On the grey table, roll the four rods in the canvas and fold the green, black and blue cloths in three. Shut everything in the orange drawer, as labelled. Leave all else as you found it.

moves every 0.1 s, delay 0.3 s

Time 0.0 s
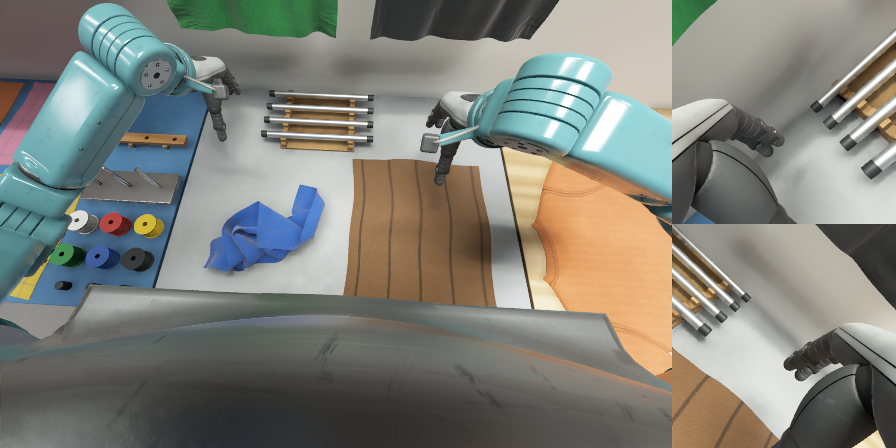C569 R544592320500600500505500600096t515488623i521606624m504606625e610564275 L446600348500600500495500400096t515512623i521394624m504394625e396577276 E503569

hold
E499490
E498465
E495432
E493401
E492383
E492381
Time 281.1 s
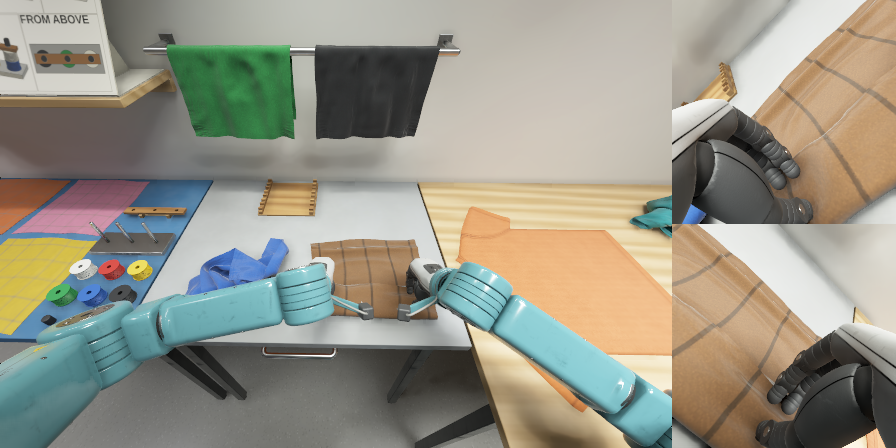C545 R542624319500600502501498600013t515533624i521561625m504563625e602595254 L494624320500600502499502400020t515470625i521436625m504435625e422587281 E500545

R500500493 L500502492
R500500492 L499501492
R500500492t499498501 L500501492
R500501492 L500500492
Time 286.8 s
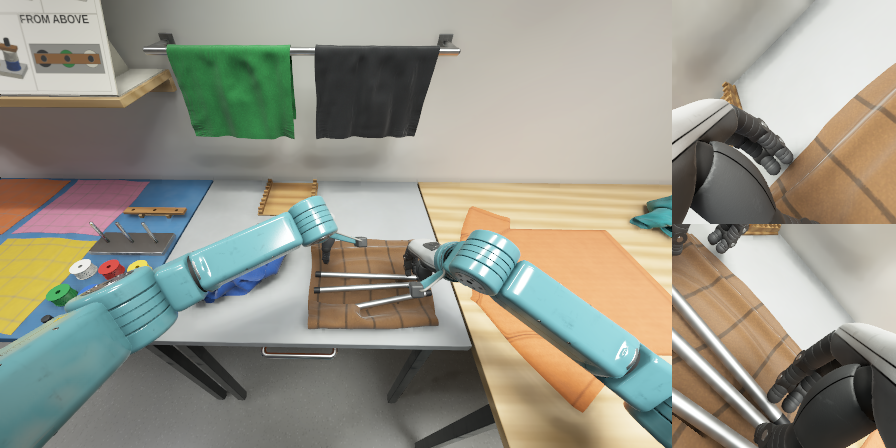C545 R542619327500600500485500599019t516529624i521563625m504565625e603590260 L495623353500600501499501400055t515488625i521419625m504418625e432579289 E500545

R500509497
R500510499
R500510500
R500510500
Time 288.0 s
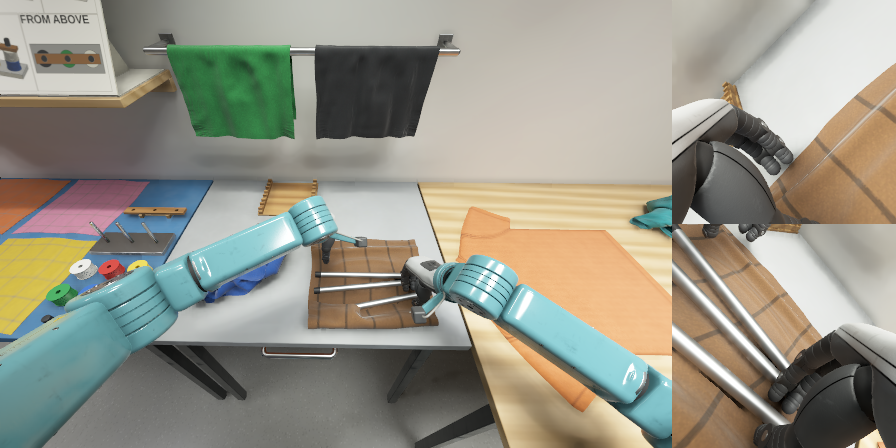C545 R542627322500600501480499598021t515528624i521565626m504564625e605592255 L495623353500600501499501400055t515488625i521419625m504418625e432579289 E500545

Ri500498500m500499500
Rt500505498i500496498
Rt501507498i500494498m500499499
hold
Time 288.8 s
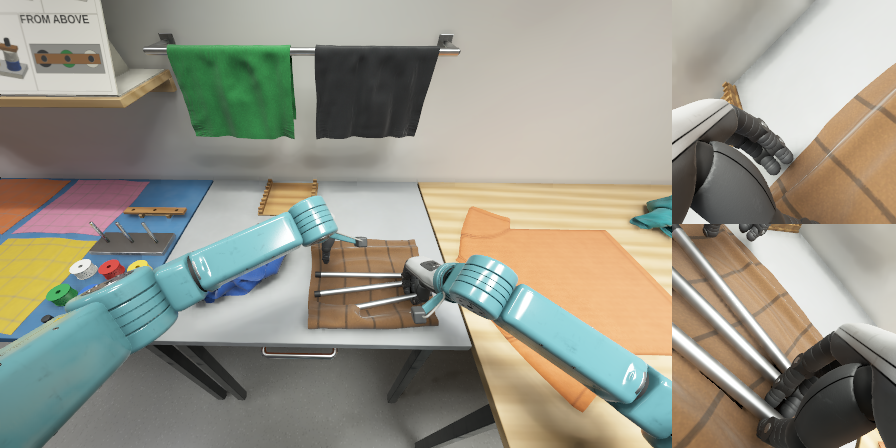C545 R542627322500600501480499598010t515533624i522558625m504559624e605592255 L495623353500600501499501400055t515488625i521419625m504418625e432579289 E500545

hold
R500500500
R500499500
R499499500500502500500
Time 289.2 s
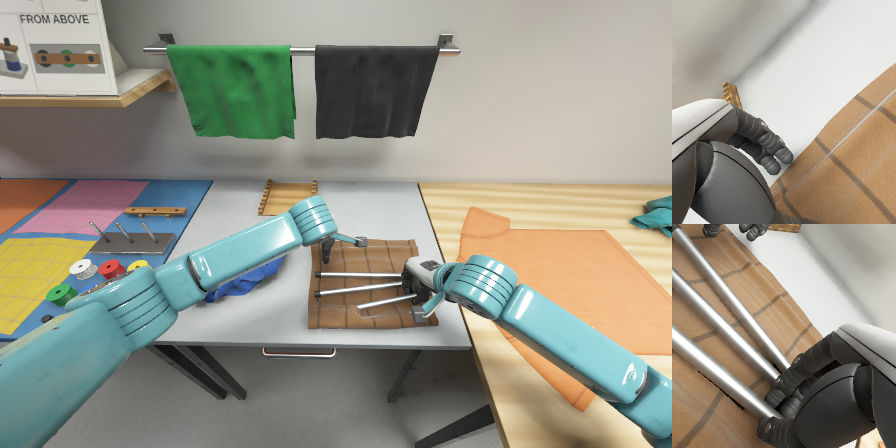C545 R542627322500600500480499598009t515534624i522558625m504558625e605592255 L495623353500600501499501400055t515488625i521419625m504418625e432579289 E500545

R498499500500504500500t501505499
R498500499500505500500
R498500499500505500500
R498501499500505500500
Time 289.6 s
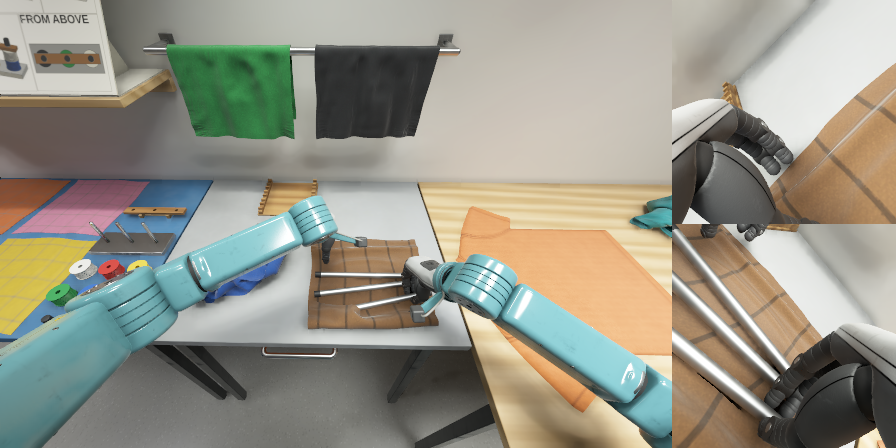C545 R542626322500600500482500598008t515534624i522557625m504558625e605592255 L495623353500600501499501400055t515488625i521419625m504418625e432579289 E500545

R498501499500505500500
R497501499499505500500
R497501499500505500500
R498501499500505500500
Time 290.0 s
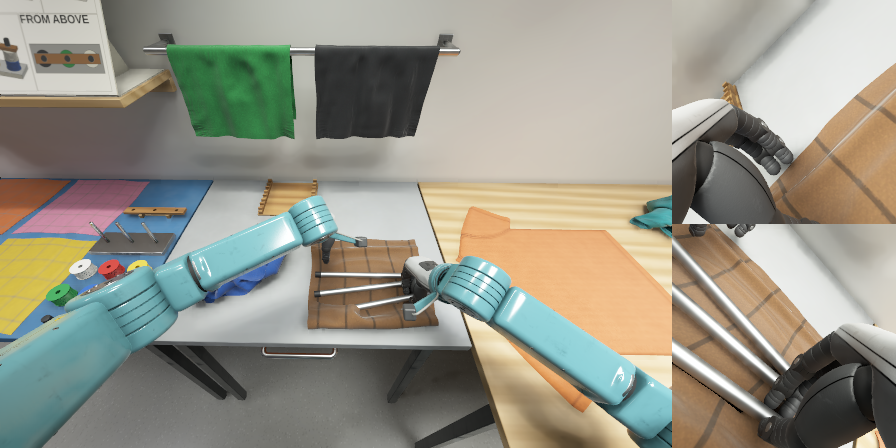C545 R541626322500600501489499599008t515534624i522556625m504558625e603594255 L495623353500600501499501400055t515488625i521419625m504418625e432579289 E500545

R498501499500505500500
R498501499500505500500
R498501499500505500500
Rt502506499i499498500m500497499
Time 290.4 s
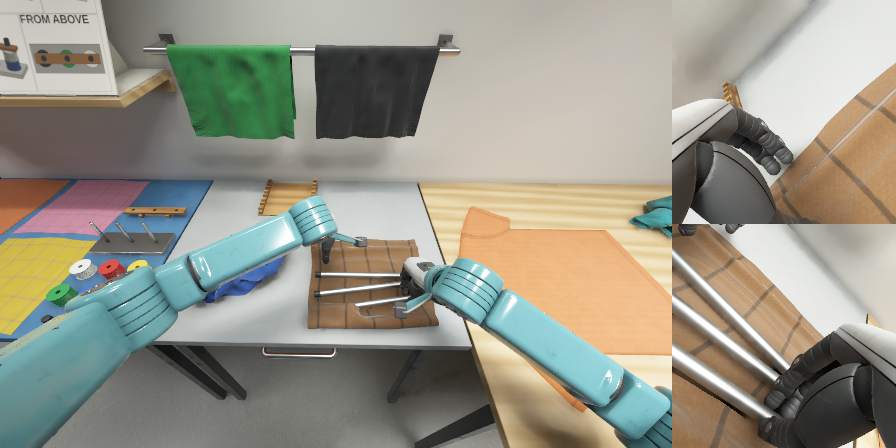C545 R540626322500600500497500600008t515534624i521556625m504558625e600595256 L495623353500600501499501400055t515488625i521419625m504418625e432579289 E500545

R499502500
hold
Ri500497499
Rt502504499i500498499m500498499
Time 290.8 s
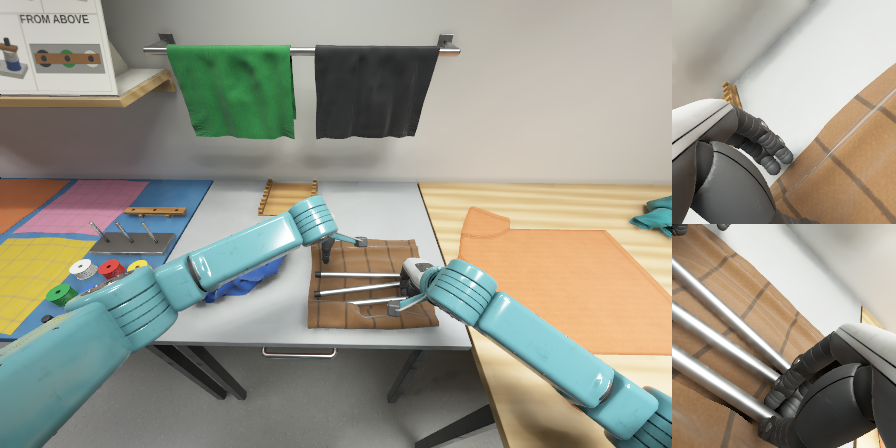C545 R539626321499600500502500600008t515535624i521556625m504558625e598597256 L495623353500600501499501400055t515488625i521419625m504418625e432579289 E500545

Rt502502499i500499499
R500500500m500499499
Ri500499500
hold
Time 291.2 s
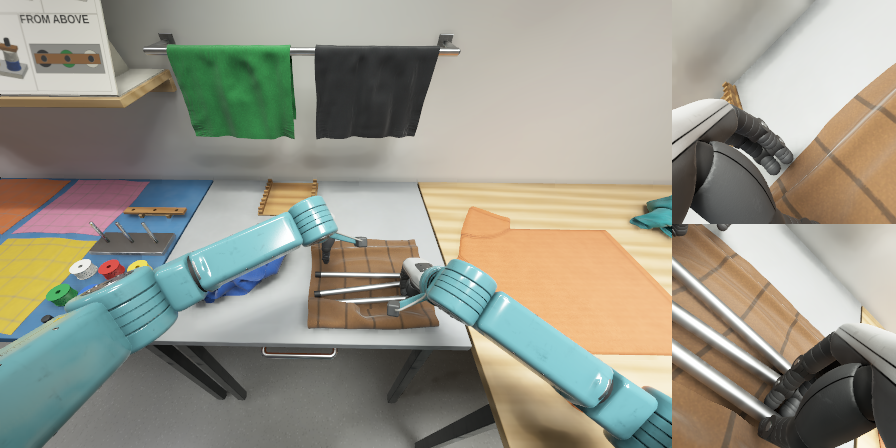C545 R539626321499600500502500600008t515535624i521556625m504558625e598597256 L495623353500600501499501400055t515488625i521419625m504418625e432579289 E500545

Rt501502500
Rm500499500
R500501500t500501500i500499500
R501502500t500500499i500501500m500501500
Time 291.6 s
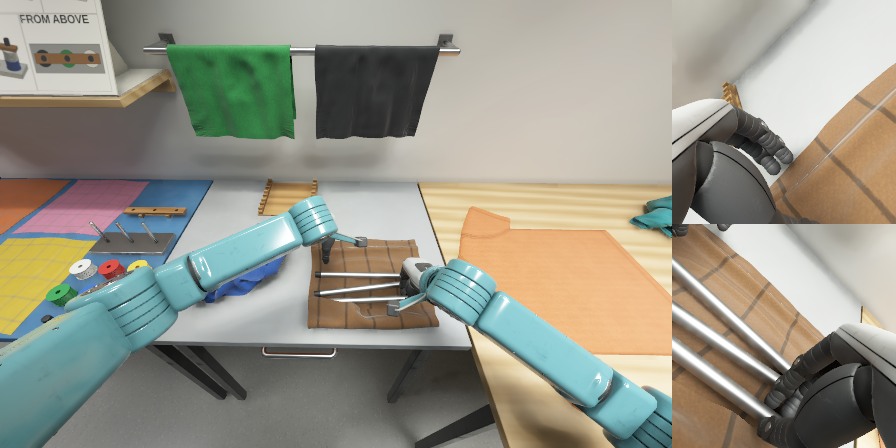C545 R539626321499600500502500600008t516534624i521557626m504558625e598597256 L495623353500600501499501400055t515488625i521419625m504418625e432579289 E500545

Rt500499500i500502500m500502500
Rt500498500i500502500m500503500
Rt500497500i500503500m500503500
R500501500t500495500i500504500m500504500
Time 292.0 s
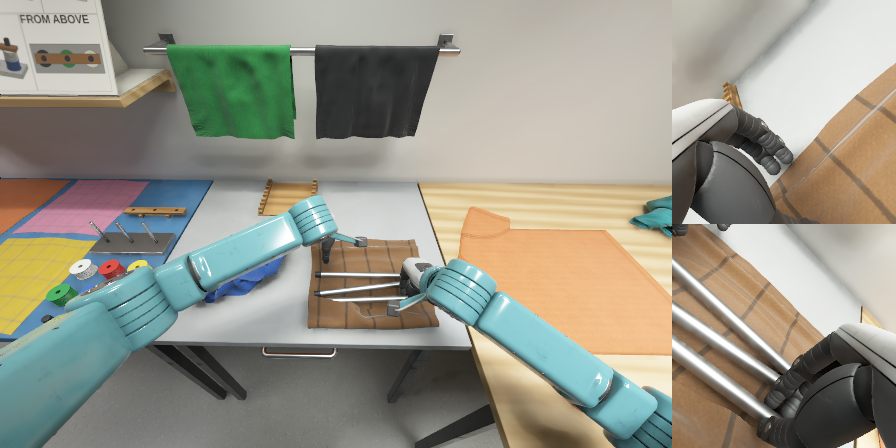C545 R539626321499600500502500600009t515534624i521558626m504558625e598597256 L495623353500600501499501400055t515488625i521419625m504418625e432579289 E500545

hold
Rt500498500i500505500m500503500
hold
hold
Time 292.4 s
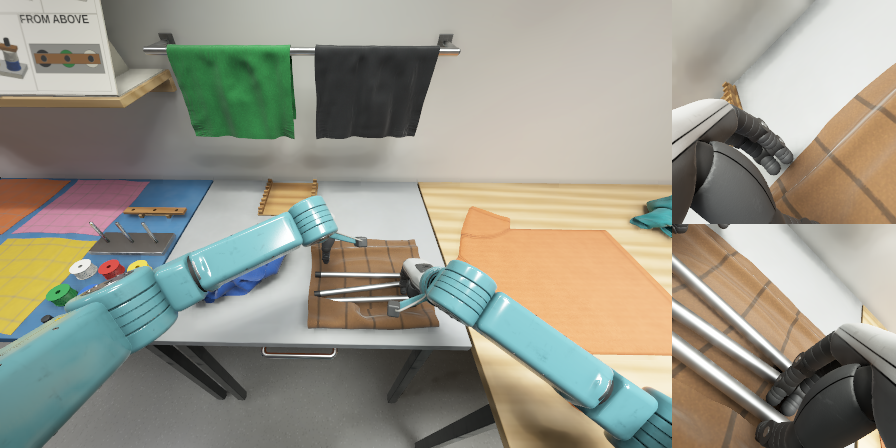C545 R539627321500600500502500600017t515530624i521561626m504563625e598597256 L495623353500600501499501400055t515488625i521419625m504418625e432579289 E500545

hold
hold
hold
R500499500t500498501i500502500m500502501
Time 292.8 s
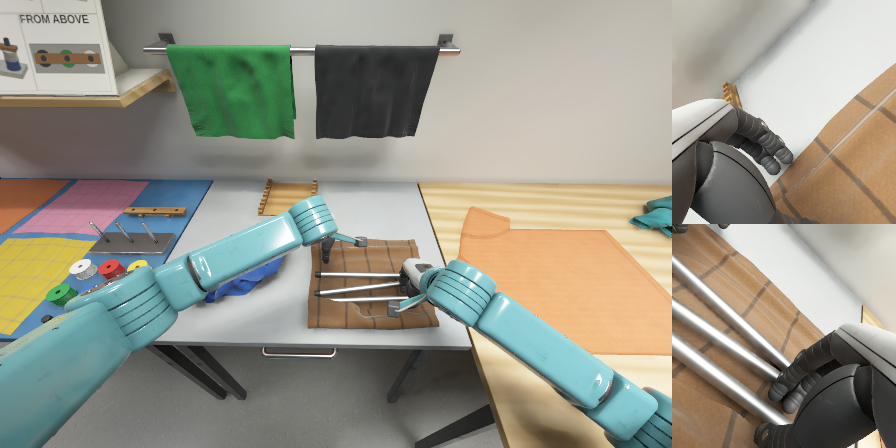C545 R539627321499600500502500600021t515529624i521565626m504565625e598597256 L495623353500600501499501400055t515488625i521419625m504418625e432579289 E500545

R499497501t500492501i500507500m500508501
R499494501t500487500i500512499m500513500
R499492501t500484500i500516500m500517500
R499492501t500487500
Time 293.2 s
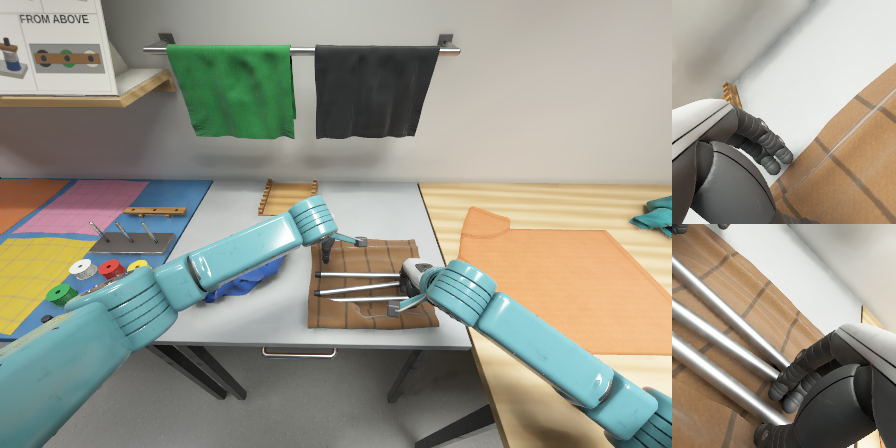C545 R539626321499600500502500600024t515527624i521567626m504566625e598597256 L495623353500600501499501400055t515488625i521419625m504418625e432579289 E500545

R499492501
R499492501t500501500i500498500m500498500
R497494502t500498500i500502500m500502500
R494498504t500492500i500508500m500508500
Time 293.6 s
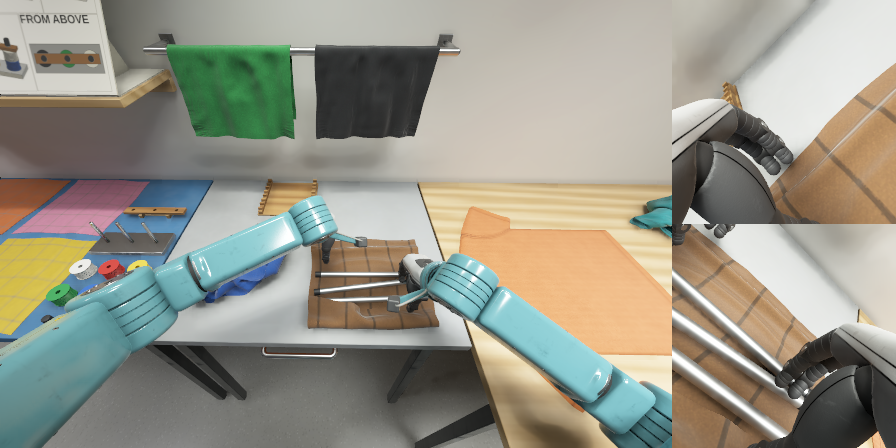C545 R539623322499600500502500600057t515511625i521583626m504583625e597596257 L495623353500600501499501400055t515488625i521419625m504418625e432579289 E500545

R493500504t500488500i500513500m500513500
R493500504
R493500504
R493500504
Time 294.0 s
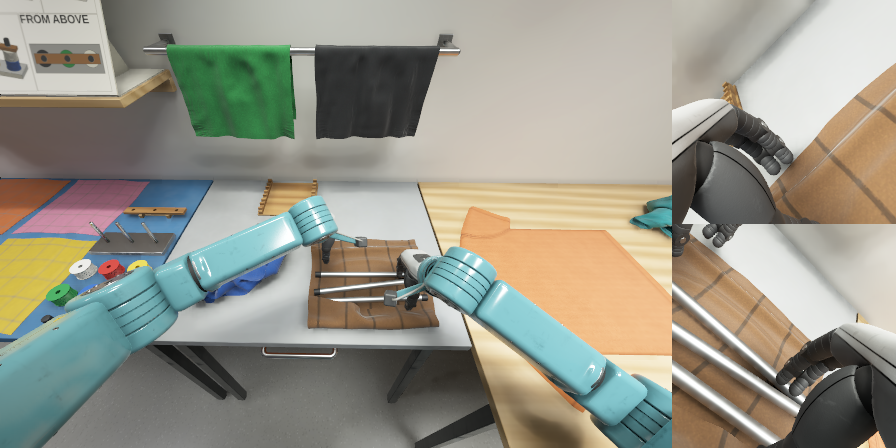C545 R537621323499600500502500600067t515506625i521588626m504588625e595596259 L495623353500600501499501400055t515488625i521419625m504418625e432579289 E500545

R493500505
R493500505
R493500504
R493500504
